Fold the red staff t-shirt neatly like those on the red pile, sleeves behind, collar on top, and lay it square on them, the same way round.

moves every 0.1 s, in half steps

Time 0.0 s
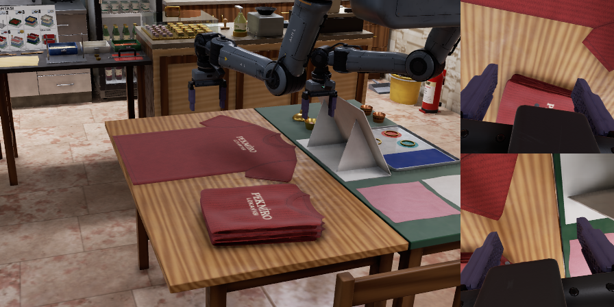C522 R582665740500600500595500531094e650600682 L484650714500600500595500532094e540602643

hold
B504503497
B514510490
B527518480
B537525473
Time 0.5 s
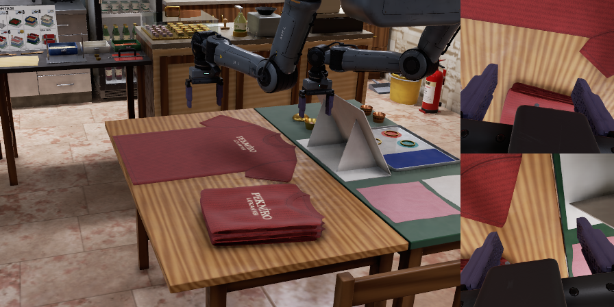C522 R580665745500600500596500528094e646600685 L481650722500600500596500529094e535602650

B542529469
B542528470
B536524474
B526517481
B512508490
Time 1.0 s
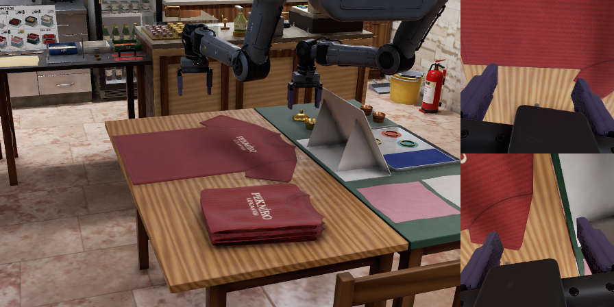C522 R572665766500600500598500518094e632600698 L471650754500600500598500518094e518602674

hold
hold
hold
hold
hold
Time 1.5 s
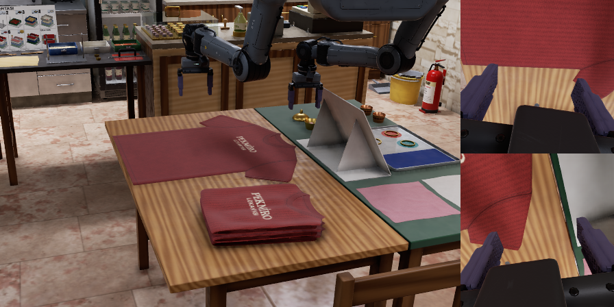C522 R573665765500600500598500518094e632600698 L472650753500600500598500518094e518602675

hold
R499500502500498500468 L496500499500498500468
R498500501500494500500 L492502498500494500500
R497502503500488500500 L487506495500488500500
R497502505500482500500 L482508491500482500500
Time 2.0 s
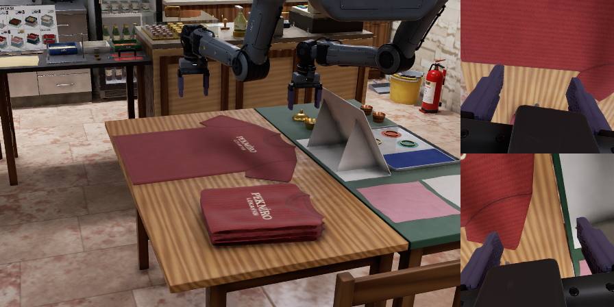C522 R573665766500600500597500525090e632600699 L470651752500600500597500525072e517602675

R494502507500476500500 L476510490500476500500
R492504508500472500500 L470512488500472500500
R491504510500468500500 L464514487500468500500
R491502510500464500500 L460514486500466500500
R491504510500464500500 L460514486500464500500
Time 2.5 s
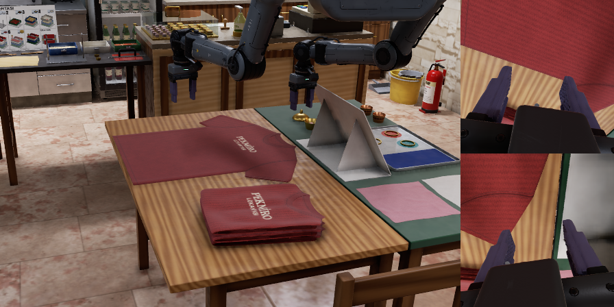C522 R570666768500600500585500553062e631598703 L460654748500600500585500552062e514601675

R491504510500464500500 L461514484500464500500
R493504513500464500500 L461516484500464500500
R491504510500464500500 L461516484499464502500
R491504510500464500500 L461514484499464502500
R491504510500464500500 L460514486500464500500
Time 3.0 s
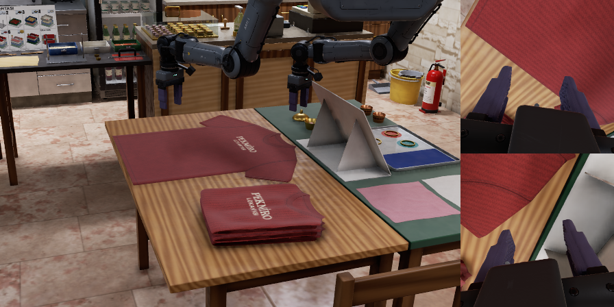C522 R568667771501600500561499579062e629595709 L449659743500600500562500579062e510600676

R491504512499464502500 L460516486500464500500
R491504512499464502500 L460516486500464500500
R491504510500464500500 L461514484500464500500
R491504510500464500500 L461514484499462502500
R491504512500464500500 L461516484500464500500
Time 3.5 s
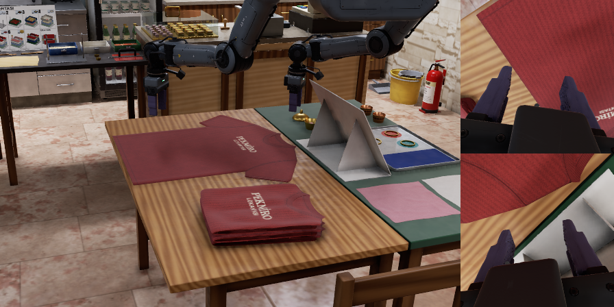C522 R565669774500600500530500595062e627590715 L438663739500600500530500595062e505597679

R493504511500464500500 L460516486500464500500
R491504512500464500500 L458514485499464502500
R493504511500464500500 L461514484499464502500
R493504511500464500500 L461514484500464500500
R491504510500466500500 L460514486500464500500
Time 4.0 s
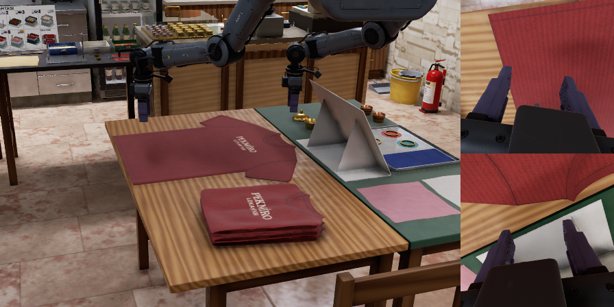C522 R564670777500600500498500600062e624584722 L428667735500600500498500600062e498592684

R491502512500468500500 L464514487500466500500
R493502511500470500500 L468512488500470500500
R494504507500474500500 L472510489500476500500
R495504505500480500500 L477506492499482502500
R497500503500488500500 L487506495499486502500
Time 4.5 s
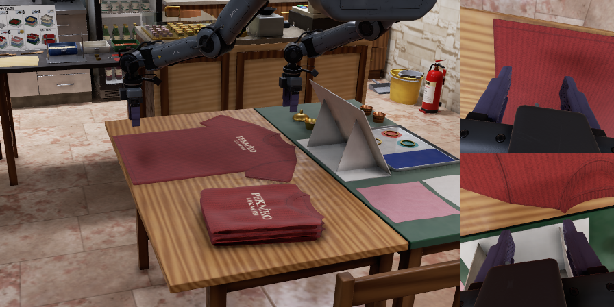C522 R561671780500600500471500596062e619578727 L419670731500600500471500596062e491586688

R499500502500494500500 L493504496500492500500
R499500502500496500500
hold
R500500500
hold
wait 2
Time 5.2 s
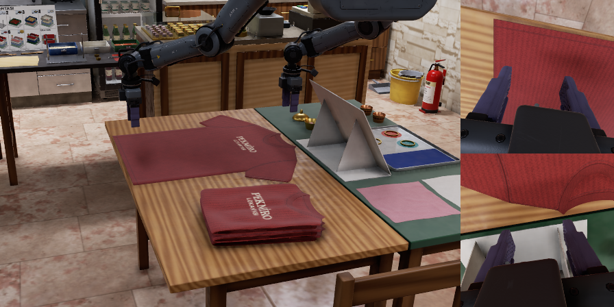C522 R561671780500600500468500595062e619577727 L418671731500600500469500595062e490585688

R500502500 L500502500
R500512500e499510502 L500510500e502512501
R500522500e499524502 L500522500e502526499
R501534498e500536500 L500534500e502536499
R500542500e498538499 L500544500e500540500
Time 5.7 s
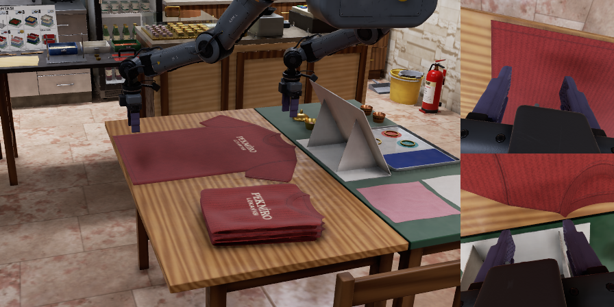C522 R561677780500600500468500595062e618581728 L418677731500600500469500595062e490590688

R500550500e494538500 L500552500e498538501
R500550500e494536500 L500550500e497536503
R500544500e498538499 L498540499e499540502
R499542502e498540499 L498540499e500542500
R500542500e500542500 L500544500e500542500
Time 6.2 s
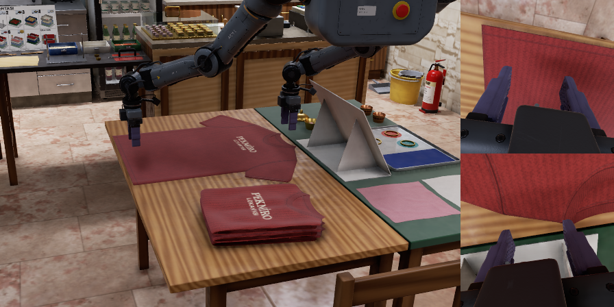C522 R561690780500600500468500595062e617592728 L418690731500600500469500595062e489601689

R500540500e500542500 L500542500e502542501
R502540501e501542498 L500540500e502542499
R500540500e500540500 L500540500e502540501
R500540500e500542500 L500540500e502542501
R500542500e500542500 L499540502e502544501
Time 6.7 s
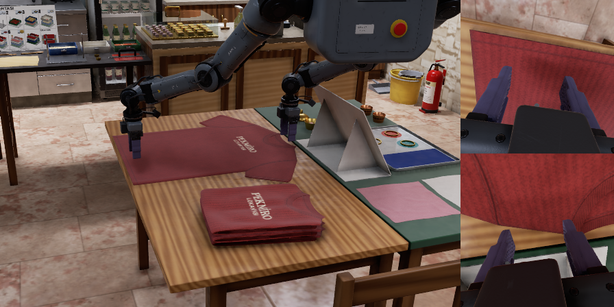C522 R561702780500600500468500595062e617604728 L418702731500600500469500595062e489613689

R500542500e501544498 L500542500e502544499
R500540500e501542498 L500542500e502542499
R500542500e500540500 L500542500e502540501
R500540500e502542501 L500538500e502542501
R500530500e507548498 L500530500e507546498
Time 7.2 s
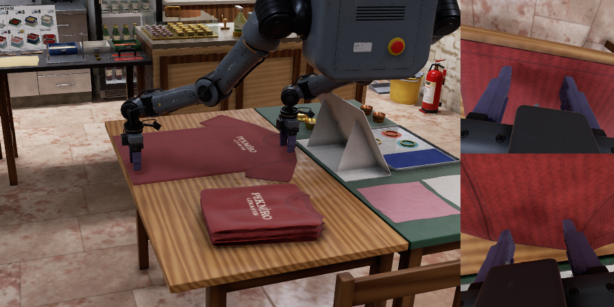C522 R561713780500600500468500595062e618616728 L418713731500600500469500595062e490625689

R502520501e509538498 L500520500e507538498
Re502516501 L500510500
hold
hold
hold
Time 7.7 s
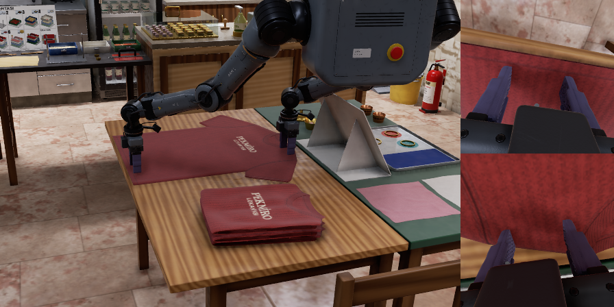C522 R561715780500600500468500595062e619621728 L418715731500600500469500595062e490629688

hold
R500502500 L500502500
R498506499 L500506500
R498512499 L500512500
R500514500 L500514500
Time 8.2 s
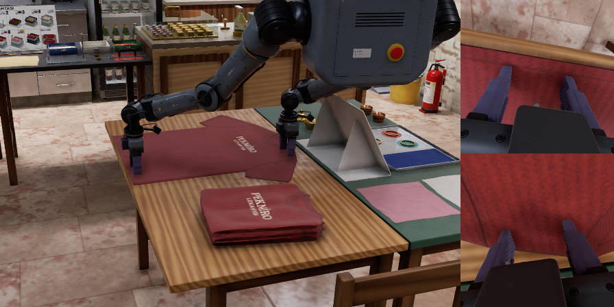C522 R561716780500600500468500595062e618620728 L418717731500600500469500595062e489629689

R502512501 L500512500
R500510500 L500510500
R500508500 L500508500
R500508500 L500508500
hold
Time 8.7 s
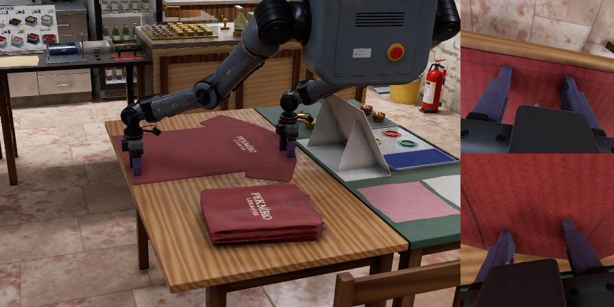C522 R561718780500600500468500595062e616618728 L418718731500600500469500595062e488627689

R502504499
hold
L503506497
hold
R503506497
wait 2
R503506497500500500490 L502506499500500500490
R503506497500500500490 L502506499500500500490
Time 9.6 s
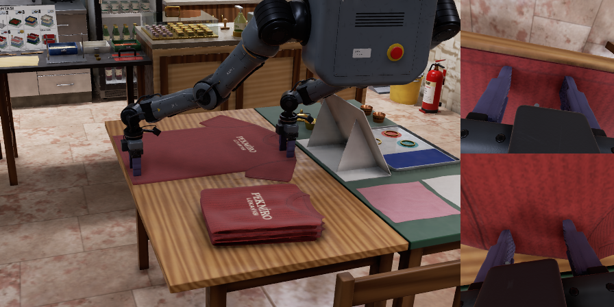C522 R561718780500600500468500595062e616619728 L418718731500600500469500595062e488628689

R503504497500500500490 L503506497500500500490
hold
R505506497500500500490 L505506497500500500490
R505506497498500499490 L505506497500500500490
R505506497499500498490 L503508497500500500490
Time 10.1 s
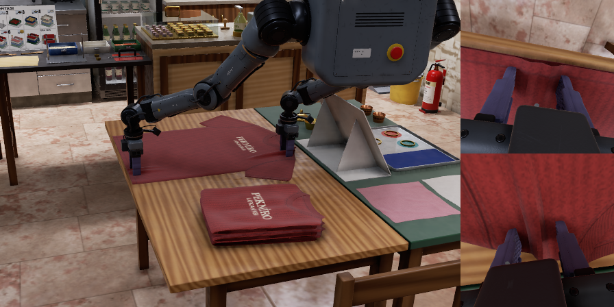C522 R561718780499600500468500595043e616618728 L418718731500600500468500595052e489628689

R503506497501500498490
R503504497500502500490 L505508497500500500490
R505506497500502500490 L505506497500500500490
L505506497500500500490
L504508499500500500490
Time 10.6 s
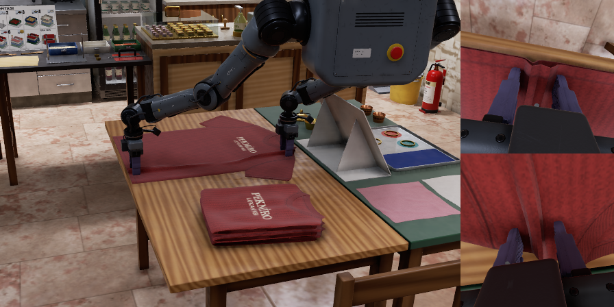C522 R561718781500600500469500595034e616618728 L418718731499600500468500595035e489628689

R505508495500500500490 L504508499500500500490
R505508495500500500490 L505506497500500500490
R505508495498500499490 L505506497501500498490
R505508495499500498490 L505508497499500498490
R505506495501500498493 L503508497498500499492
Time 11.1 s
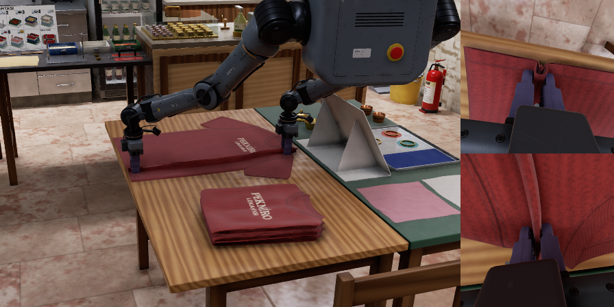C522 R561718781500600500469500595014e615618728 L418718732500600500468500595013e488627689

R505508495500500500493 L503506497500500500493
hold
L505508495
hold
R506506493
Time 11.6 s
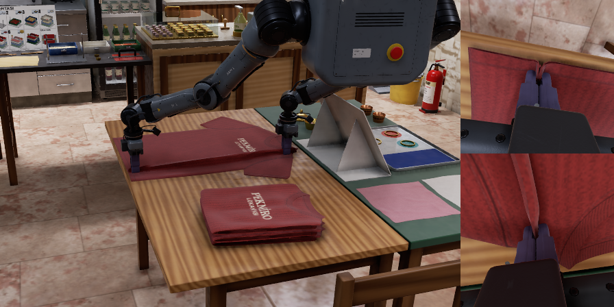C522 R561718781500600500468499595006e616618728 L418718732500600500468500595005e488628689

L505508495500500500490
hold
R505508495
hold
hold
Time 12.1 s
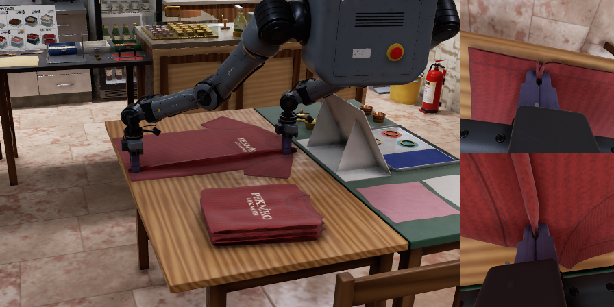C522 R561718781500600501468499595006e616618728 L418718732500600501468499595004e489628689

R506506493
hold
hold
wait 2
R505508495
hold
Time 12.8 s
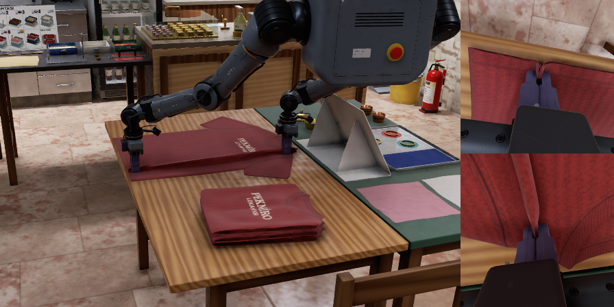C522 R561718781500600501468499595006e616618728 L418718732500600501468499595004e489628689

hold
hold
R505506495
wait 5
R505508495
hold
hold
R506506493
hold
hold
hold
R505508495
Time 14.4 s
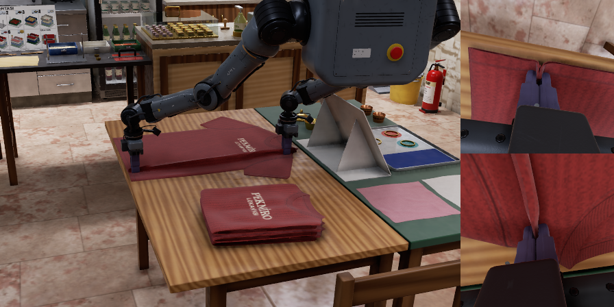C522 R561718781499600501469499595006e616619728 L418718732500600501468499595004e489628689

hold
hold
R505506495
hold
hold
hold
hold
hold
hold
hold
hold
hold
R505508495
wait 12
R506504493 L505504495
R506498493 L505498495
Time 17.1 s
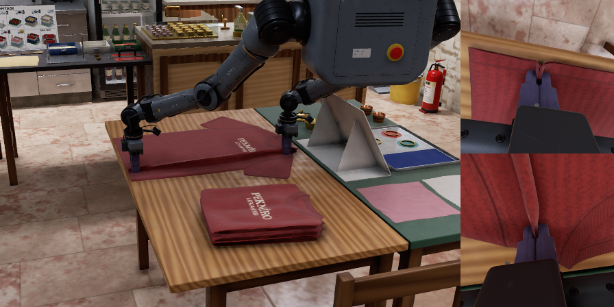C522 R561718780500600500469499595006e616619728 L418718732500600501468499595004e489628689

R505490495 L503490497
R502480499 L501480498498502499500
R502472501 L498472499
R502468499 L500468500
R503468497 L500468500
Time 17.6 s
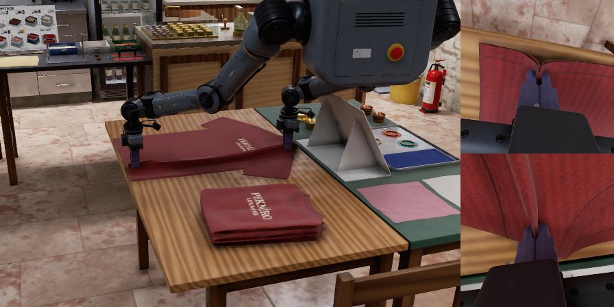C522 R561711780500600500468500595005e621622727 L418712731500600500469500595004e491630687

R502468499 L500468500
R502474501 L498474499
R501482498498500499500 L498482499
R501492498 L498490499498500499500
hold
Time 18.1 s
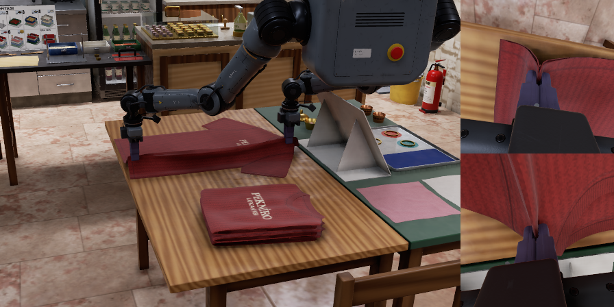C522 R562705779500600500468500595005e622623727 L418705731500600499469501595004e492631686

L500500500
hold
hold
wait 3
R500494500 L500494500
R500486500e499484502 L500486500e500486500
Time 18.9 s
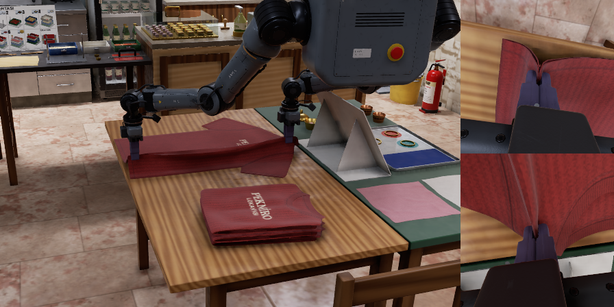C522 R562705779500600500468500595005e622623727 L418705731500600499469501595004e492631686

R500476500e499470502 L500476500e499472502
R499468502e500462500 L498468499e499462502
R502460501e500462500 L500460500e500460500
R501452498e501460498 L500452500e501460498
R500448500e501460498 L500448500e501462496
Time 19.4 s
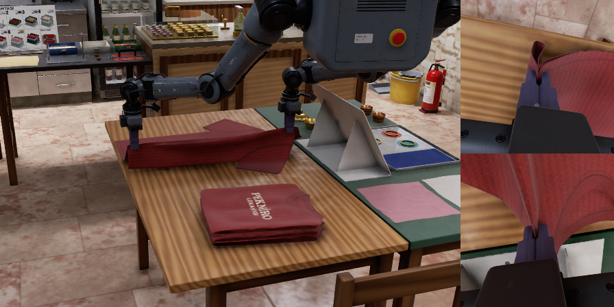C522 R562695780500600500469500595005e622613727 L418695731500600499469501595004e492622686

R500454500e500460500 L498454499e499460498
R500460500e500460500 L500460500e498460499
R502462501e500460500 L500460500e500460500
R500458500e500458500 L500458500e500460500
R500462500e500458500 L500462500e499458502
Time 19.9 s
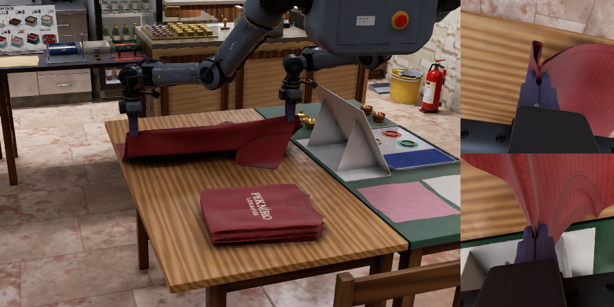C522 R562682779500600500469500595005e622602727 L418682731500600499469501595004e492611686

R500460500e500458500 L500462500e499458502
R500458500e500458500 L500458500e500460500
R500460500e500460500 L500460500e500460500
R500460500e500460500 L500460500e500460500
R502460501e500460500 L500458500e500460500
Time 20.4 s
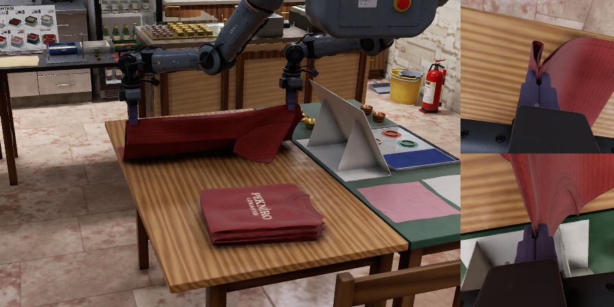C522 R562670779500600500468500595005e622591727 L418670731500600499469501595004e492599686

R502460501e500460500 L498458499e500460500
R500460500e500460500 L500460500e500460500
R500460500e498460499 L500462500e500460500
R500460500e498460499 L500462500e500460500
R500460500e500458500 L498460499e500460500
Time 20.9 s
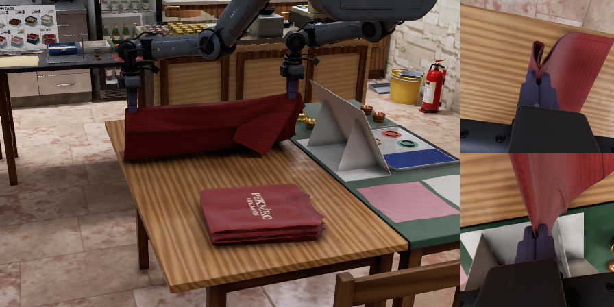C522 R562659779500600500469500595005e622579727 L418659731500600499469501595004e492588686

R500460500e500458500 L498460499e500460500
R500460500e500460500 L500460500e500460500
R500464500e498460499 L500462500e500460500
R500470500e498458501 L500468500e499458502
R500478500e498464501 L500478500e499464504
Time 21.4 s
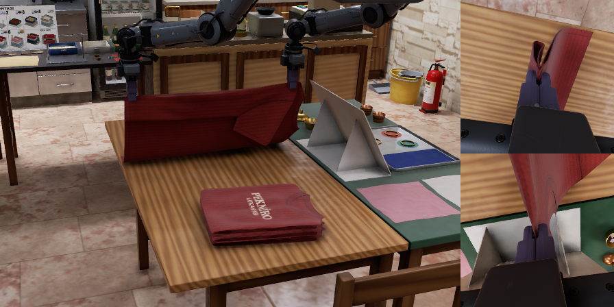C522 R562649779500600500468500595005e622568727 L418649731500600499469501595004e492576686

R500486500e500482500 L500488500e499482502
hold
hold
hold
hold
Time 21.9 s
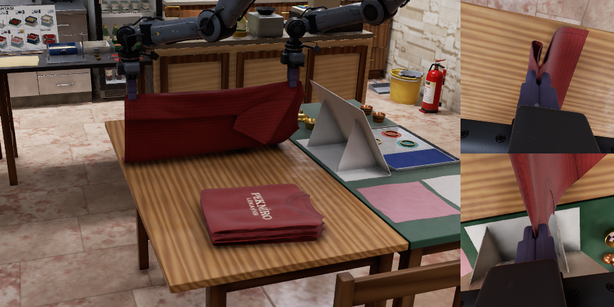C522 R562648779500600500468500595005e622566727 L418648731500600499469501595004e492574686

hold
hold
hold
hold
hold
hold
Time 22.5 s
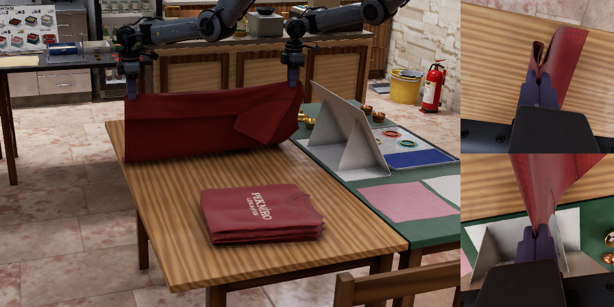C522 R562648779500600500468500595005e622566727 L418648731500600499469501595004e492574686

hold
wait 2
Le498494508
Le497486520
L499500502e495482528
Le492478529
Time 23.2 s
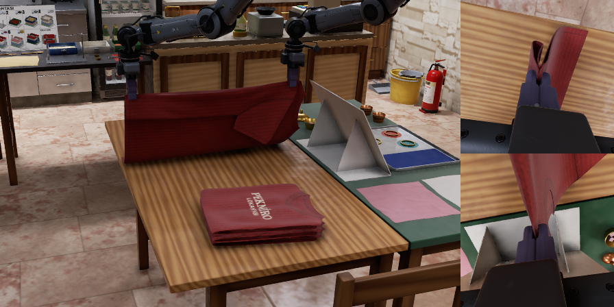C522 R562648779500600500468500595005e622566727 L418648731500600500469500595004e491571690

Le492474531
Le490470530
Le488466530
Le486464529
L500498500500500500500e483464527
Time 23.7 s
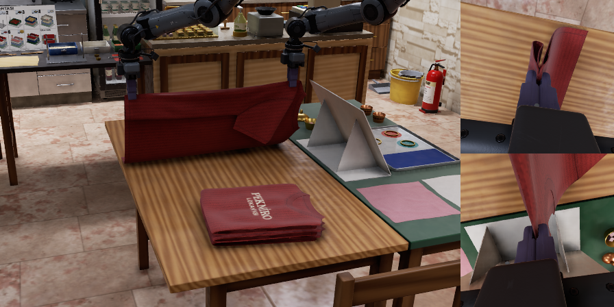C522 R562648779500600500468500595005e622565727 L418648731500600499469501595004e488563698

Le482464522
Le481466518
Le479468515
Le479468511
Le480470507
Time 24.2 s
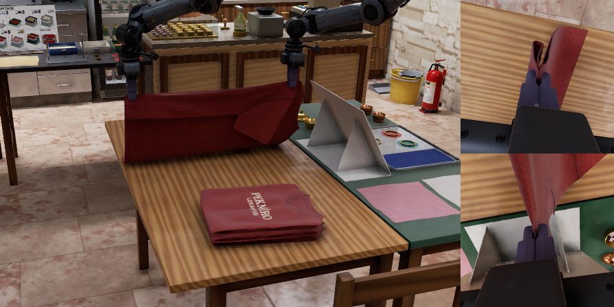C522 R562648779500600500469500595005e622565727 L418648731500600499469501595004e483554703

Le480472505
Le481476503
Le482478499
hold
Le485484500
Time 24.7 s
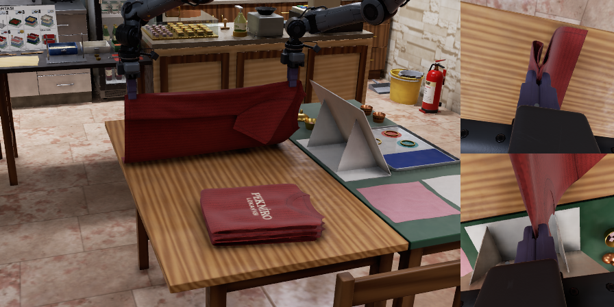C522 R562648779500600500469500595005e622565727 L418648731501600499469501595004e479548704

L498500499
Le489482501
hold
Le497486505
Re495480517
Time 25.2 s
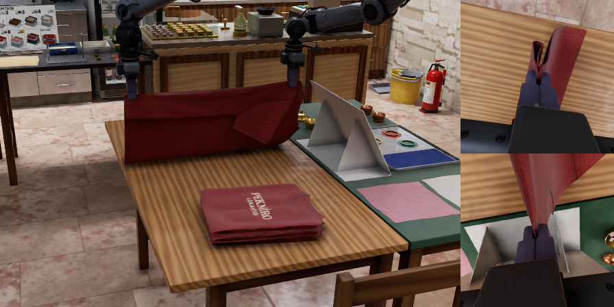C522 R562648779500600500468500595005e622566727 L418648731500600499469501595004e476544704

Re491466529
Re489464528
Re486466523
Re485466519
Re481468516
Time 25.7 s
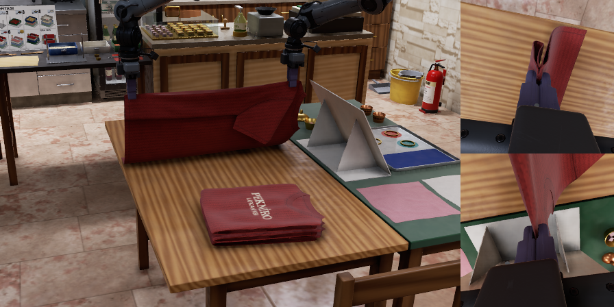C522 R562648779500600500469500595005e619556734 L418648731501600499469501595004e476543704

Re480470513 L500500500
Re479472509
Re480474507
R500500500e479478503
Re479480501
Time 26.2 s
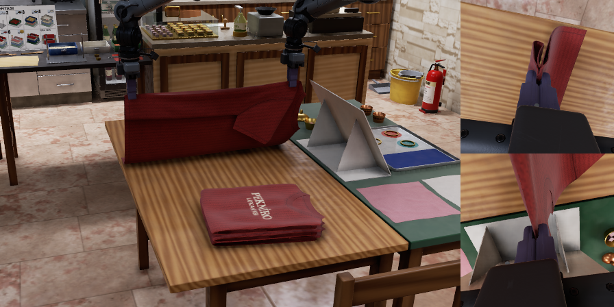C522 R562648779500600500468500595005e614549736 L418648731501600499469501595004e476543704

Re482482499
Re484486500
hold
Re490488499
hold
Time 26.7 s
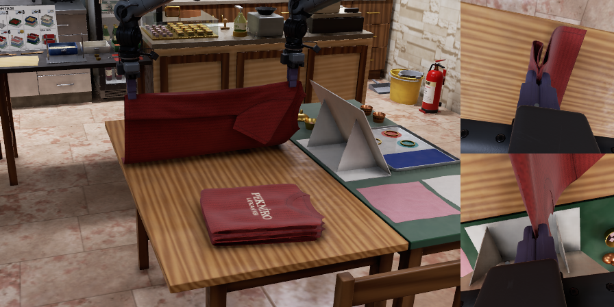C522 R562648779500600500469500595005e610545736 L418648731501600499469501595004e476543704

Re495488505
hold
R502498499501500498500 L500498500
R503494497e523490516 L501494496
R504490493502500501500e540490529 L502490492501500502500
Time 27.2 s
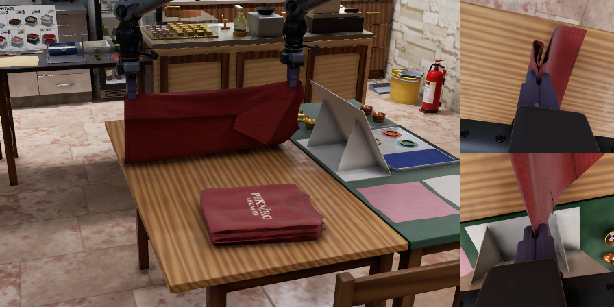C522 R562647779500600500469500595005e611543738 L418647731501600499469501595004e477543705

R507484489504500501500 L503484488505500503500
R506476483506500502500 L506478483505502503500
R506472479508500502500 L506470479507502506500
R507464475509500504500e562482531 L507464473509500506500
R510458470511500505500e561478528 L509460467509500506500
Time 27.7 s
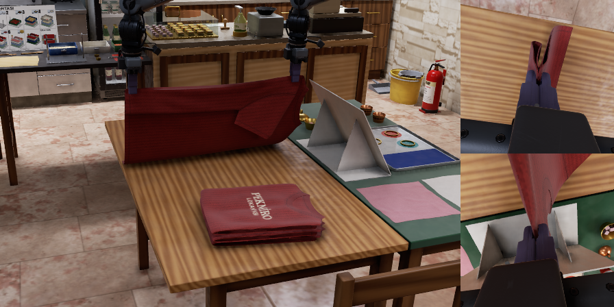C522 R563640774498600507469493595005e627540747 L420640725496600506470493595004e490542716

R513456466514500504500e554480522 L509456465511502507500
R511454464514500504500 L510454463511502507500
R512454462512500503500 L511452464511500507500
R511452464512500503500 L511452466513500507500e518478519
R511452466511498505500 L510452463512502509500e503456519
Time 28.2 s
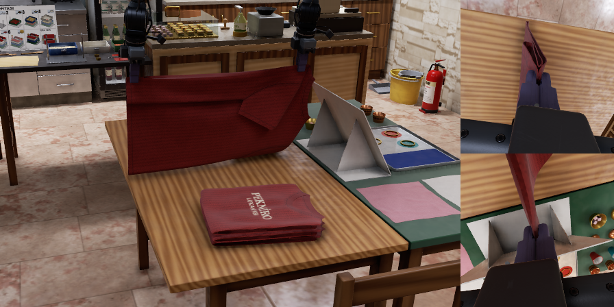C522 R567627764494598520469480593005e640535752 L423627716489598517471480594004e498538723

R509452465511498505500e520474511 L510452463511502507500e492444516
R511452466514500504500e503452513 L509452465511500507500e483436510
R511454464514500504500e492438514 L508452463513500507500e476430506
R511452464514500504500e484430512 L510452463513500507500e469426500
R511452464512500503500e475426508 L511452464511502507500e465424491
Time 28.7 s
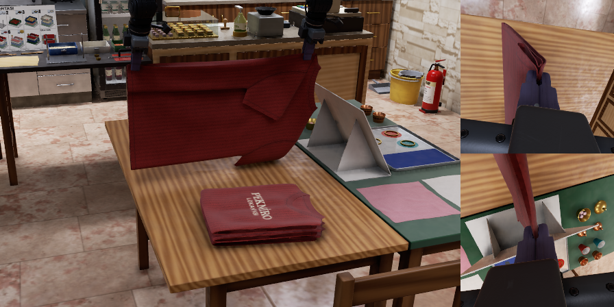C522 R570614754489594532470466589005e641521756 L426614705481594528474467591004e493520725

R511450464512500503500e468422502 L511452466511502507500e461420484
R511452464512500503500e462422496 L510452463513500507500e455418476
R511456466512500503500e457426491 L510454463513500507500e449422466
R510456468512500503500e456432487 L509456467511502507500e454432463
R509460471510500503500e457438483 L508462471509502504500e460442463
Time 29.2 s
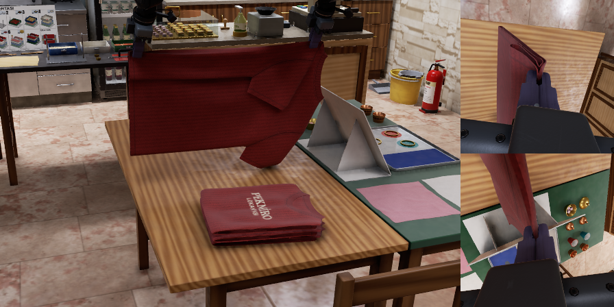C522 R573602745486590542471456585005e631500754 L429602696475589538478457587004e482498719

R508466475510500503500e456440478 L507466475509500504500e461446459
R506470477508502502500e457444474 L504470478509500504500e464448457
R507474481506502500500e459446473 L503472480507502504500e468450457
R506480485506500500500e467456475 L504478485505502503500e476460465
R503484488e474466479 L503484488503500503500e485470471
